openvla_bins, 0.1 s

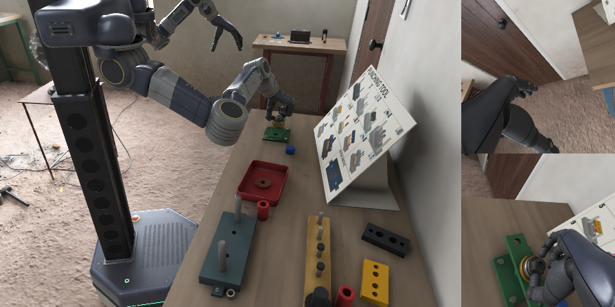R 177 -125 1157, -1 84 55, 90 -23 37, 18, tips 17 24 107, 18 70 108, 7 44 70, -10 42 61, -22 40 56. L -18 -457 1356, -1 83 55, -99 8 -13, 96, tips 15 12 123, 21 -106 124, 4 -106 125, -13 -107 122, -28 -104 102. Base. Camera 1425, 0 -83 -55

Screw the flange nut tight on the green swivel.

128 128 128 129 100 110 47 128 128 128 128 128 128 128 128 128 128 129 129 128 128 129 128 128 128 128 128 128 255 128 128 128 128 128 128 128 128 128 128 128 128 128 128 128 128 128 128
